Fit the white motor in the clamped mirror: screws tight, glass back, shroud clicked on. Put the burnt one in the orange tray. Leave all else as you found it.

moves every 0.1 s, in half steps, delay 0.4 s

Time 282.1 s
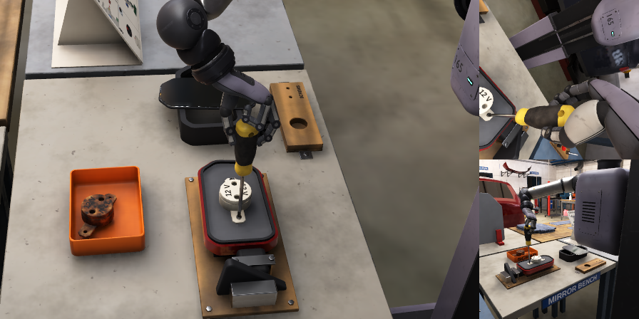C542 R512686473500595470600500501025t509518604i520555605m505556604r492536547e531628540

hold
Rt509529491
R501506498500518500500
R502506497500550500500
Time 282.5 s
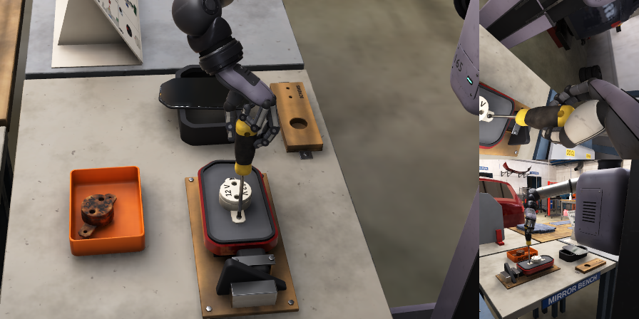C542 R512686473492595471596500471025t508517604i520554605m504556604r492536547e532628549

R503506495501582498500
R503506495499600497500
R503506495498588499500
R503506495498556499500
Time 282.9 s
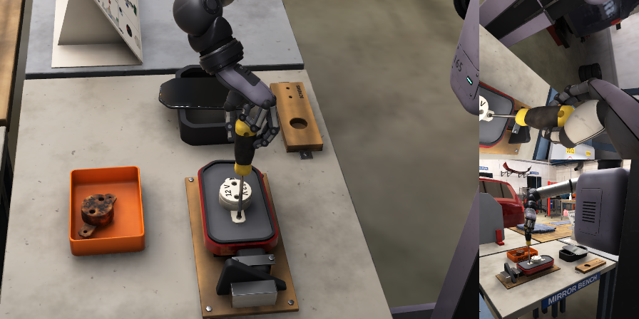C542 R512686473491595472595500468025t509517604i520554605m504556604r492536547e533627549

hold
hold
Rt511530491
hold
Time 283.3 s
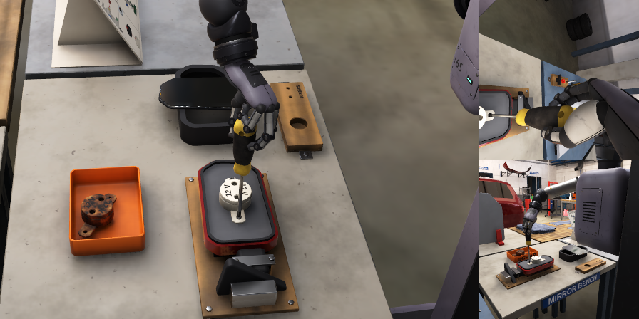C542 R512686473479595479569500428025t508517604i520554605m505556604r492536547e537622558

R501506498500500500500
R500506500500484500500
R500500500501470498500t512530491
R498478499501470498500
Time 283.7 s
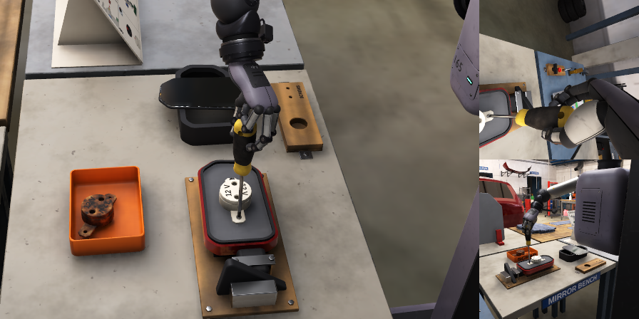C542 R512686472477595481561499421025t507517604i520554605m505556604r492536547e538621559

R498454499501474498500
R499438502500444500500
R500430507497404501500t503530489i498486495m500488495
R501458517500370500500
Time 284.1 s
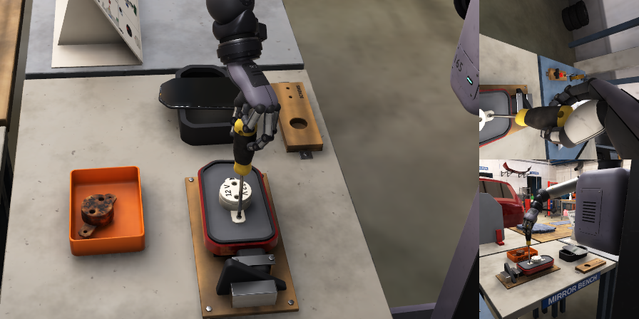C542 R512686473479595479569500428025t510517604i520554605m505555604r492536547e537622559

R494482522498354499500t497530489i498485495m500490497
R490496524500350500500
R490498524501348498500t500528490m500488495
R493498524501348498500e501494388
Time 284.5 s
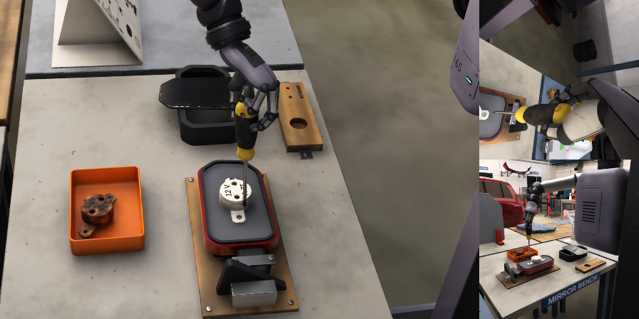C542 R512677474487596473591500458025t516518605i520556605m504555604r492536547e535622555

R494498522503348499500e517458393
R494498522502348501500e529432410
R492496521502348501500e544410424
R494496522502348501500t504528490m500486494e555400442
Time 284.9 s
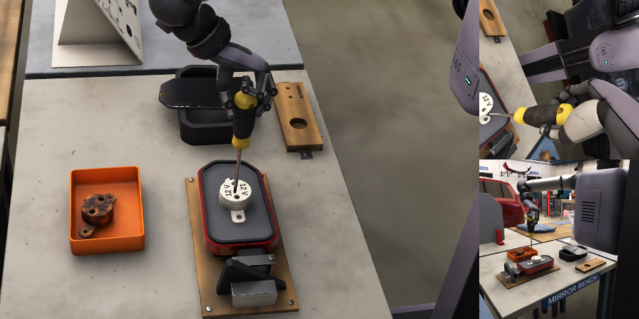C542 R510676478512595472591500541025t512519604i521556605m504557605r492536547e531626537

R494496522502348501500e558400467
R495498523502348501500e550414503
R496498521503350499500e541426537
R499498521500350500500
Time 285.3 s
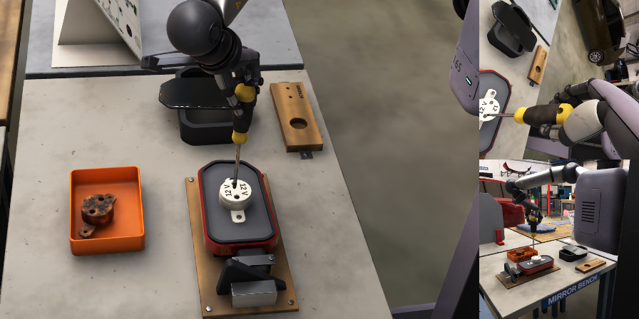C542 R510676482529595491527501596025t512519604i521556605m505557605r492536547e534618521

R501498517500350500500
R506498518500348500500
R507498519500348500500
R508498521500348500500
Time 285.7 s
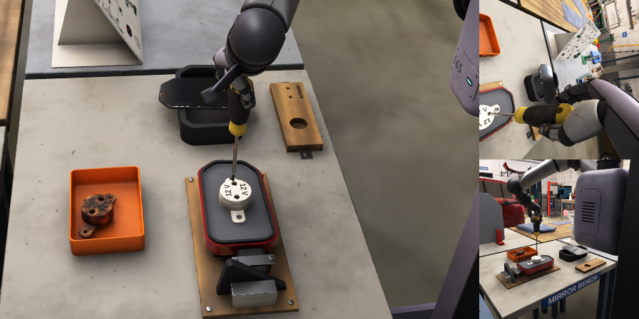C542 R508676486524596517443500582025t513519605i521556605m505556605r492536547e543602519

R508500521500350500500
R509506520500350500500
R509516515499358502500
R507530507499398502500
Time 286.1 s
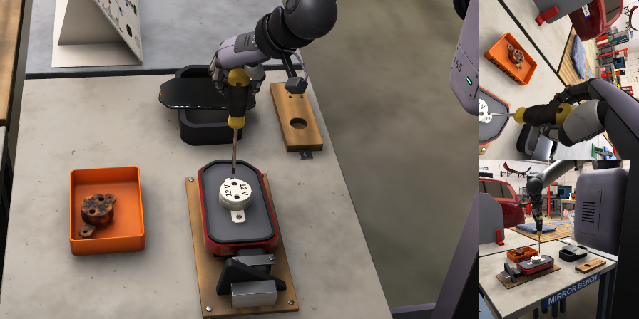C542 R508676490503596529400500509025t513518605i521556605m505556605r492536547e548594535

R504538500499444502500
R502532497
hold
R501506498
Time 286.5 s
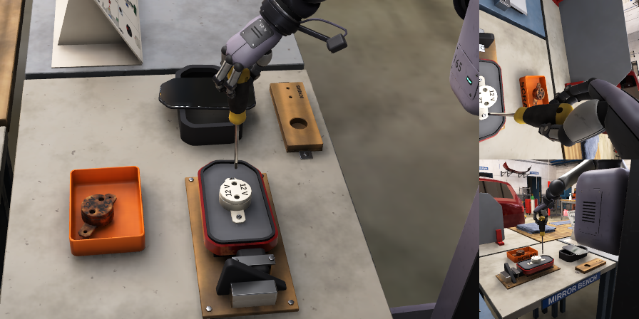C542 R508678494480596521427500431025t513518605i521556605m505556605r492536547e553598561

hold
hold
hold
R503498499501500506500
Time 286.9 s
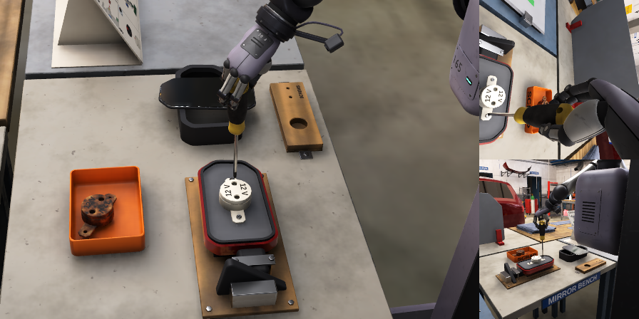C542 R508682493477596518439500421025t513518605i521556605m505556605r492536547e552602566

R503496499502498508500
hold
hold
hold
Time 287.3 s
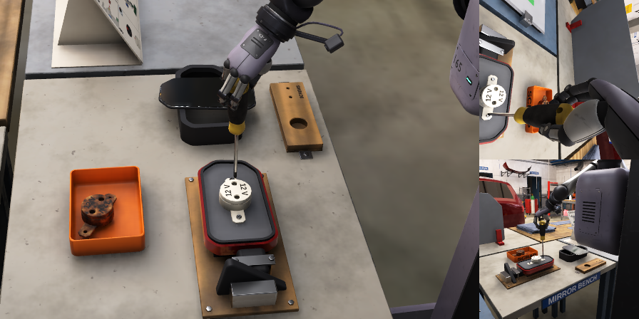C542 R508683494477596518439500421025t513518605i521556605m505556605r492536547e552602566

hold
R504512498
R504522498502508501500
R501522498503550499500
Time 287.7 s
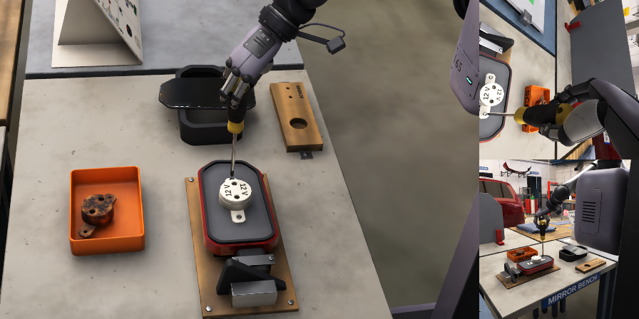C542 R508682494473595518439498420025t513518605i521556605m505556605r492536547e552603567

R496512495500598500500e456496414
R496508495500634500500t504528490m500486493e451492378
R493508496500650500500
R494506499500654500500
R494506501500654500500
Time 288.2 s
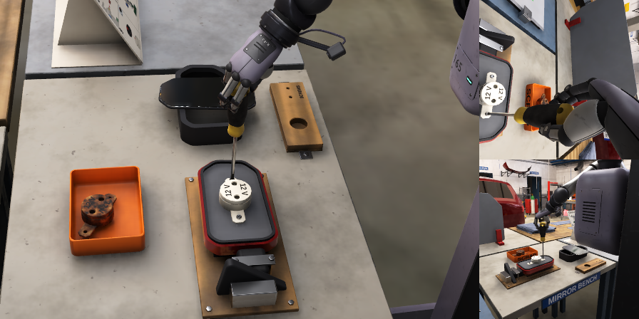C542 R508684494474594521434498425025t513518605i521556605m505556605r492536547e550603565

R499506502502654501500
R499506502503654499500
R500506504501656498500
R501506506501656498500e480544445
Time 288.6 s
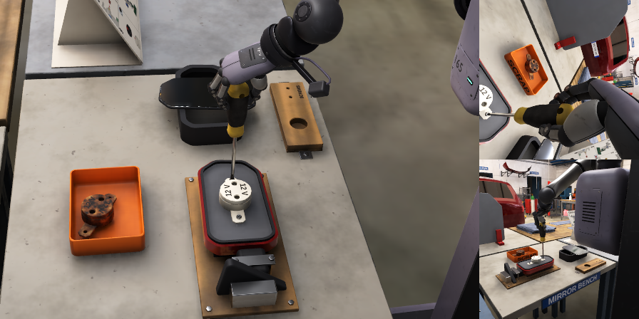C542 R508685494497595532400499495025t513518604i521556605m505556604r492536547e543602545

R501506506500654500500t505529490m499486494
R503506507500654500500
R504506505500654500500
R504506505501654498500
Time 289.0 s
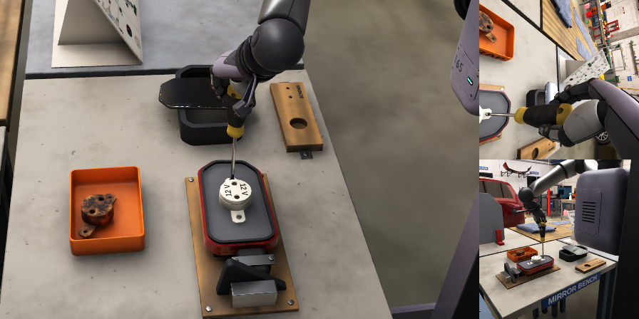C542 R508685494523595522433499574025t513518604i521556605m505556604r492536547e538608529

R506506506499654497500
R507506504499656497500
R507506504499656497500e501520613
R509506501499656497500e509538646
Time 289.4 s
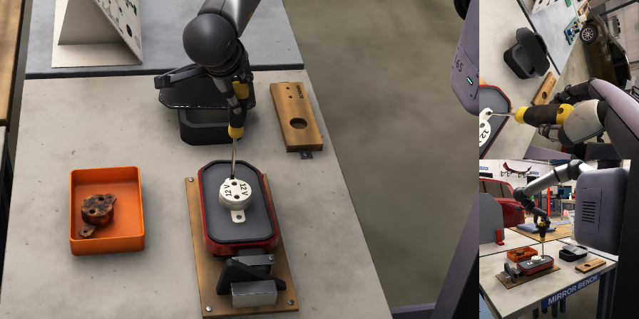C542 R508685494531595496515499599025t513518604i520556605m504555604r492536547e535615526

R507506500499656497500e523550665
R507506500499656497500e541550666
R507506497499656497500
R507502493497648498500
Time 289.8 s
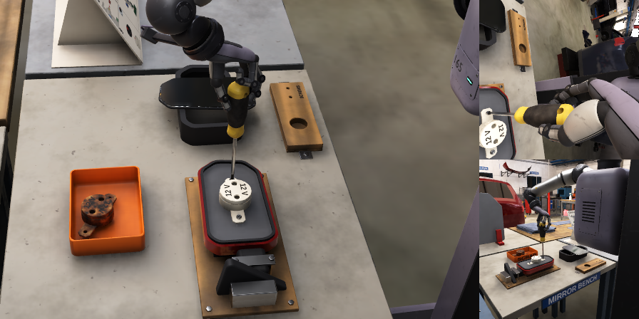C542 R509685494516595472586500551025t513518604i520556605m504555604r492536547e534618538

R505492491497606498500
R504484493497550498500
R499484497498474499500
R497488501500410500500
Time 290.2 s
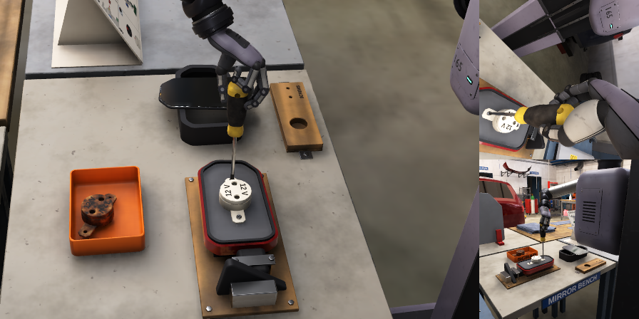C542 R509685495488595470594500465025t513518604i520556605m504555604r492536547e539624564

R494494501500368500500
R494496499499352497500
R495498497499346497500t501529490m501488495
R495498497501346498500
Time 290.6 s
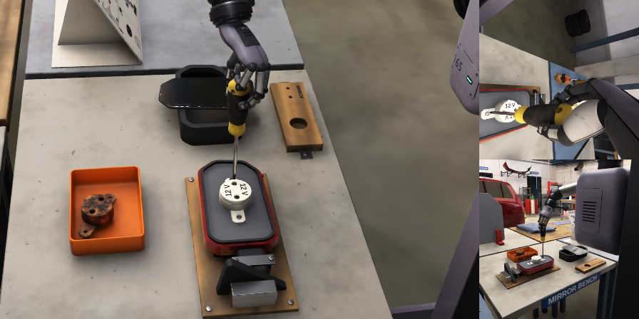C542 R509683494478595476573500432025t515518605i520556605m504555604r492536547e545623573

R498496496500346500500
R497496493502346501500e490478383
R498496492502346501500e509442386
R498496492502346501500e528410386
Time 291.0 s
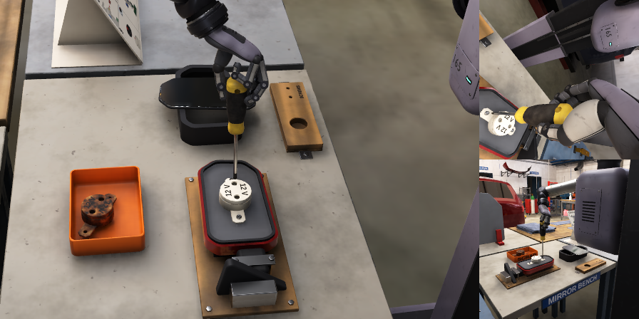C542 R508683495502595467600499504025t516518605i520556605m504555604r492536547e535626555

R499494494503346499500t500529490e542402409
R500496496503346499500
R502496497502346501500
R503498495502346501500
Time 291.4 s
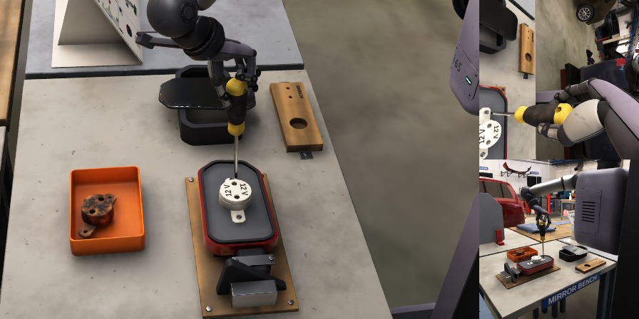C542 R508683494526594480560500580025t515518605i521556605m505555604r492536547e532623536

R504496493500346500500e532442536
R507498493500348500500
R507496493500348500500
R509498496500348500500
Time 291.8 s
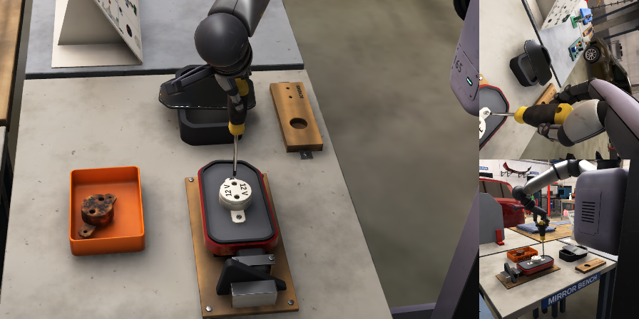C542 R508683494531595509475499597025t514518605i521556605m505555604r492536547e538609524

R509498496500346500500
R511498497500346500500
R512498500500346500500
R512498500499356502500
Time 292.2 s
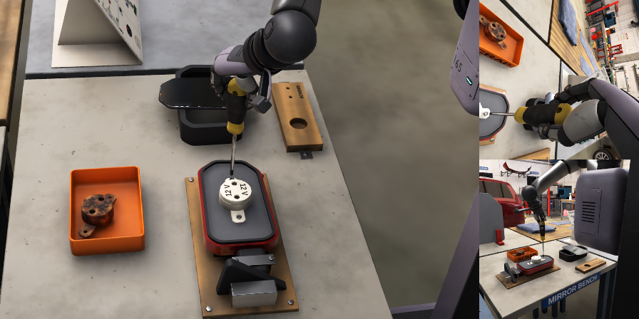C542 R508683494513595530409499542025t514518605i521556605m505555604r492536547e543600532

R509498501499396502500
hold
R502498497501480503500
hold
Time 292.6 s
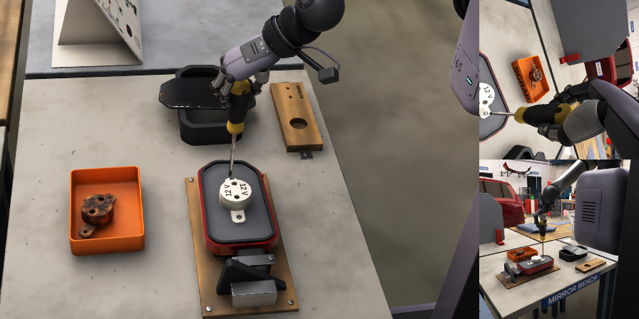C542 R508683494485595529410500456025t514518605i521556605m505555604r492536547e549598553

R499500497500500500500
hold
hold
hold
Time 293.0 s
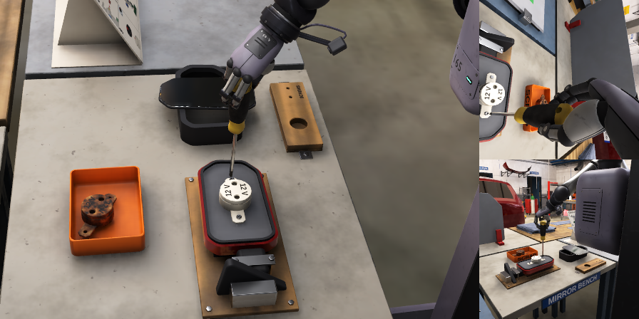C542 R509683494473595519439498421025t514518605i521556605m505555604r492536547e553600564

R500510496502500497500
R496520495503508495500
R493520496502550492500
R493512496500598496500e463496419
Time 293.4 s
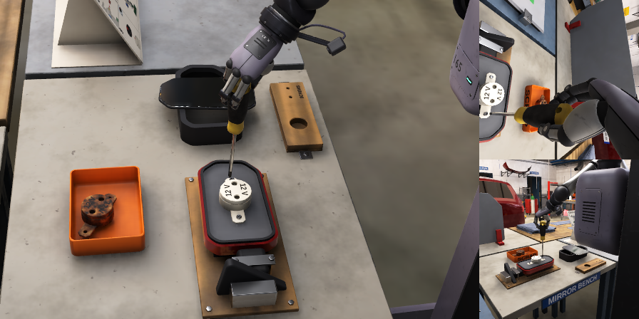C542 R508683494473595518439498421025t514518605i521556605m505555604r492536547e553600565

R494512499499634497500e457494387
R496510500500650500500e458500373
R496510502501654498500
R498510503503656499500
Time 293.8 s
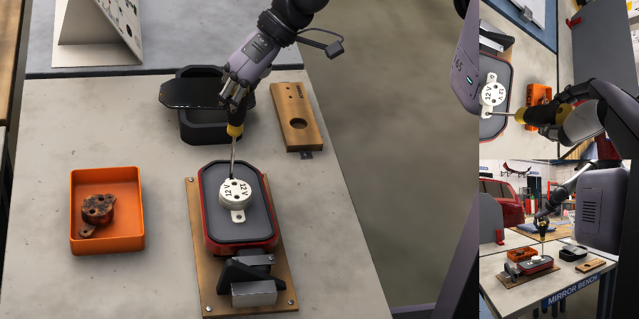C542 R508684494477595521434500425025t513518604i521556605m505555604r492536547e551600562

R500510504503656499500
R501510506503656499500
R502510504501654498500
R504510505500654500500
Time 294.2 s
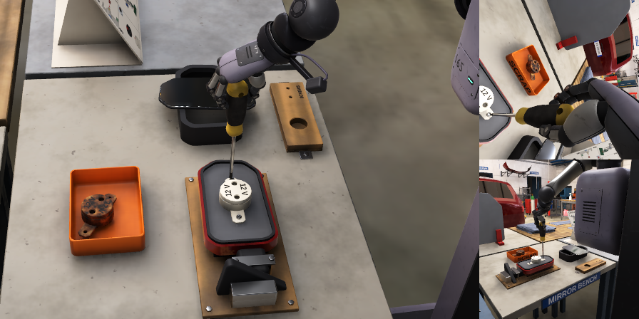C542 R507684494500595530400501495025t512518604i520555605m505555604r492536547e545599543

R504510505500654500500
R506510506501654498500
R506510506499654497500
R507510504499654497500
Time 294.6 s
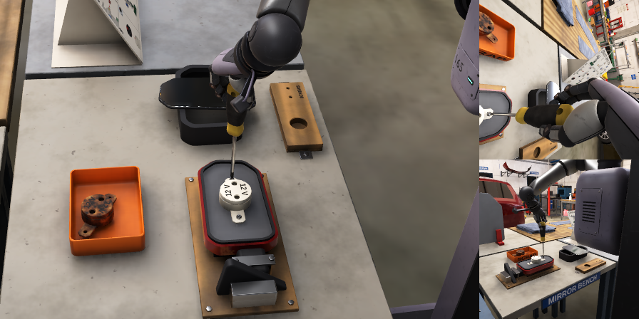C542 R508684494523595520434501575025t512518604i520555605m505555604r492536547e540605528

R505510503500656500500
R506510501501656498500t505529490i498487496m499487494
R506512499501656498500e496532613
R507512497499656497500e503552648
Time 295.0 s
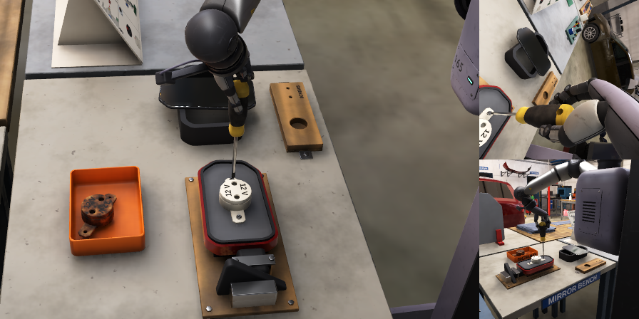C542 R508684495530595494516501599025t512518604i520555605m505555604r492536547e536613526

R507510497498656499500e518562666
R506510499498656499500e536550659
R504510498499656497500e553522638
R503508495499648497500e562498613
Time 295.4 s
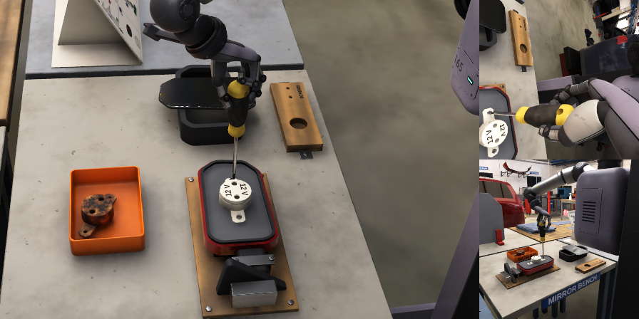C542 R509685494514595473586502550025t513517604i520555605m504555603r492536547e534616538

R502498492498606496500
R501488494497550498500
R498488499498472499500
R497490501500410500500
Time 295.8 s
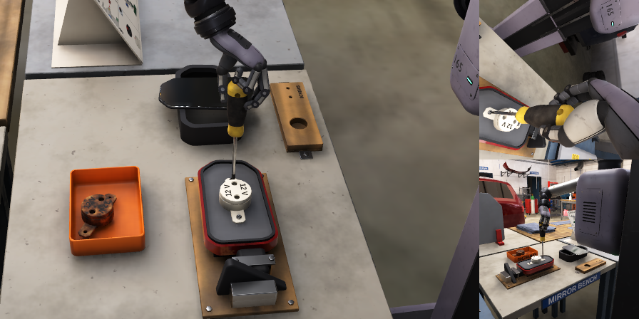C542 R509685494487595472593503465025t513517604i520555605m504555603r492536547e539623564

R499494502500368500500
R498496499500352500500
R497496501501348498500
R497498501501346498500e462504375
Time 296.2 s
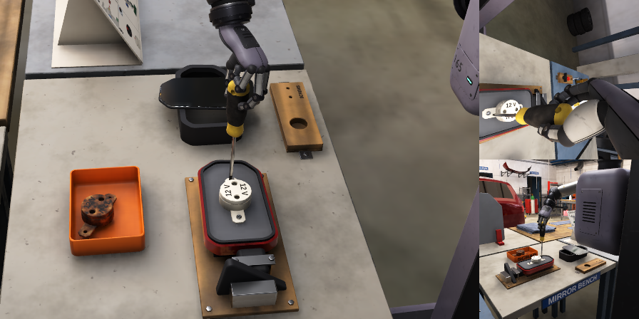C542 R509684494478595479573501431025t514517604i521556605m504555603r492536547e545622571

R498498499501346498500
R498498496500346500500e490472386
R497498493502346501500e509444390
R496496495502346501500e526420401
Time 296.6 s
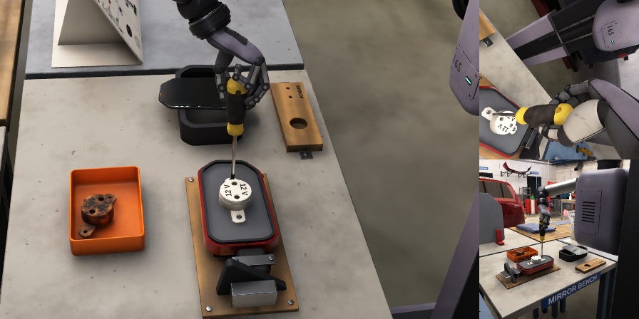C542 R509683494499595469600502503025t514517604i521556605m504555603r492536547e535625555

R498494496502346501500e537414422
R499494497503346499500t501529490i497486495m501488495
R499496497503346499500e536434484
R500498496503346499500
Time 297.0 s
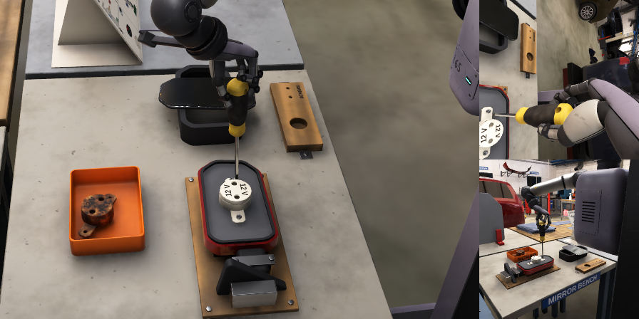C542 R508683494524595479560502580025t514517604i521556605m504555603r492536547e532621536

R501498494500348500500
R504498493500348500500
R504498493500348500500
R506498494500346500500
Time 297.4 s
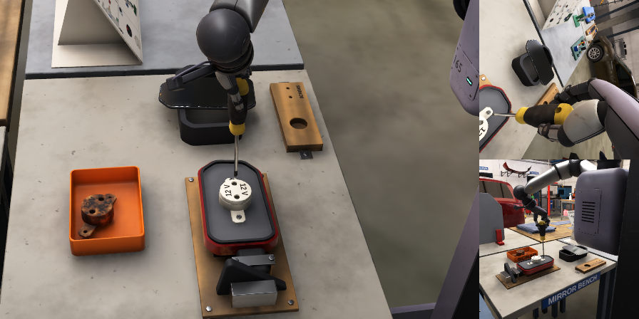C542 R508683494530595506476501597025t514517604i520556605m505555604r492536547e538609526

R508498495500346500500
R510498495500346500500
R511498497500348500500
R511498497500356500500
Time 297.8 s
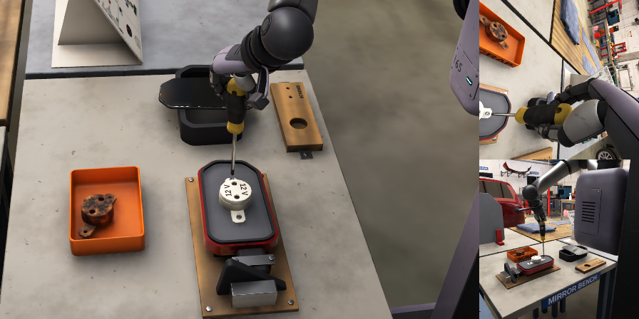C542 R507683494514595528410501543025t514517604i519556605m505555604r492536547e542601534

R507498497499396502500e529524591
hold
R500498496499480502500
hold
